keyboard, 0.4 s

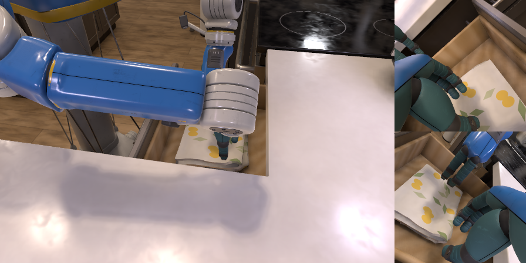R 60 406 385, 1 100 3, 30 -3 95, 34, tips 15 22 124, 21 71 125, 4 72 126. L 30 411 538, 1 98 19, 9 -20 98, 42, tips 15 -18 124, 21 -75 125, 4 -75 125. Base. Camera 1289, 0 69 72, 100 0 0

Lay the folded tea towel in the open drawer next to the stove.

R> a5 r3 k1 e1 L> a42 f38 s52 k2 e3
